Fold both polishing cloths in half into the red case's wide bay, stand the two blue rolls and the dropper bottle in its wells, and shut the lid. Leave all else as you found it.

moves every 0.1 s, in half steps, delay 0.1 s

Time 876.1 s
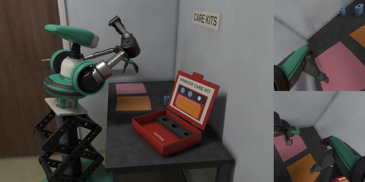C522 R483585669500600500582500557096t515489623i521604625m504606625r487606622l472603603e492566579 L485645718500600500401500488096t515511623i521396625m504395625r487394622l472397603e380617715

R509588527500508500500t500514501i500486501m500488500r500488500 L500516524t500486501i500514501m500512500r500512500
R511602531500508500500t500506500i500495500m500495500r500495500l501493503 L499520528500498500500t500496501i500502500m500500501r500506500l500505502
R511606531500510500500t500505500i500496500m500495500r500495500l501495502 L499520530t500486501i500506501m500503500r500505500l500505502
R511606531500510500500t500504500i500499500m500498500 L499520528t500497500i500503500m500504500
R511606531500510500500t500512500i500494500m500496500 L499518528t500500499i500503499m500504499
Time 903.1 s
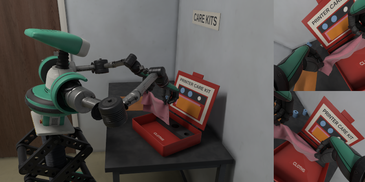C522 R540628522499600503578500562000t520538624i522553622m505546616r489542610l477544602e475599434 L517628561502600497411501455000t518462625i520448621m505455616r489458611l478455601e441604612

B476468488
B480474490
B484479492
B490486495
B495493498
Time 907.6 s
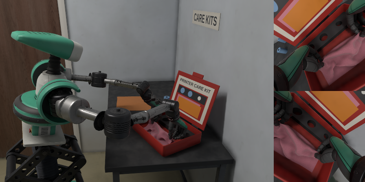C522 R548668505476597491578524558000t520538625i520552621m505546616r489542610l477544602e485605434 L526668544479597486410475463000t518462625i520448621m505456615r489458611l478455601e441616588

R513516507 L513514509e505492486
hold
L498500500
hold
hold
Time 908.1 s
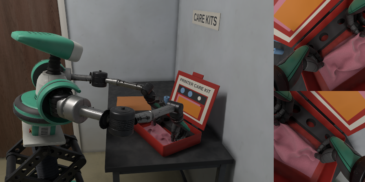C522 R550671506474596490577527557000t520538625i520552621m505546616r489542610l477544602e486605437 L528671546477596484411473463000t518462625i520448621m505456615r489458611l478455601e442615586

R500500500498500500500
R492488497500500498500 L494488495500500498500
R479470490503500492500 L481470488503498494500
R468452481505500488500 L468450483507498489500e492474537
R460442478507500487500 L460440478507500487500e492466539
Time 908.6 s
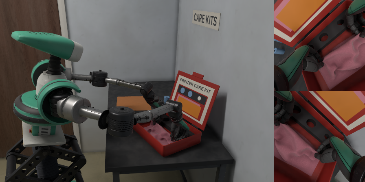C522 R548668505478597490578524558000t520538625i520552621m505546616r489542610l477544602e483604431 L526668544480597485411476462000t518462625i520448621m505456615r489458611l478455601e441613591

R460434478507500489500 L460434478507500487500e493464531
R462430478505502488500 L462432478507498489500e496466522
R466424480505502490500 L466424480507498491500e496454516
R468418483505500494500 L468416483505500494500e497450510
R471408485504498496500 L471408485502500496500e498450504
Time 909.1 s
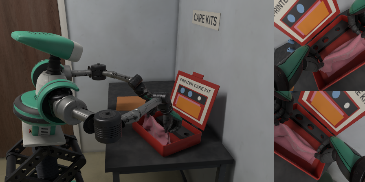C522 R539650500488599496581512558000t520538625i520552621m505546616r489542610l477544602e473601419 L517650539491599491409488460000t518462625i520448621m505456615r489458611l478455601e440602597

R471408485502500496500 L470408483502500496500e498454500
R466418482502500496500 L464418480502500496500
R456434475502500496500 L454434473502500496500
R445454468 L445454468
R437472465 L437472463
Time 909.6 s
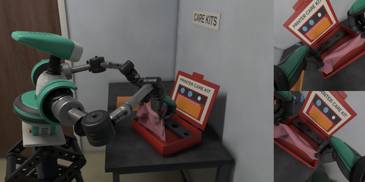C522 R529630495493600499581507558000t520538625i520552621m505546616r489542610l477544602e465600412 L507630534495600493409493460000t518462625i520448621m505456615r489458611l478455601e439593597

R439484466 L439484466
R447490470 L449490471e498480496
R462492480 L464494478e496476498
hold
R496498498 L494500497
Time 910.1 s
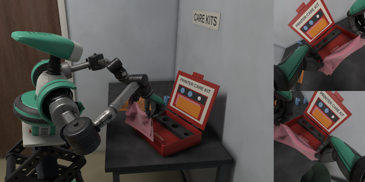C522 R516626487493600499581507558000t520538625i520552621m505546616r489542610l477544602e456601406 L495626527495600493409493460000t518462625i520448621m505456615r489458611l478455601e438589597

L500500500
hold
L500498500
hold
hold
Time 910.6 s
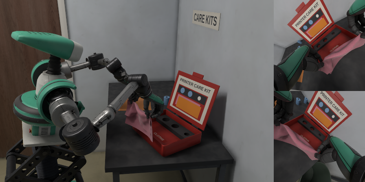C522 R516626487492600499581507558000t520538625i520552621m505546616r489542610l477544602e456601406 L494626527495600493409492460000t518462625i520448621m505456615r489458611l478455601e438590597

hold
R500500498
hold
hold
hold
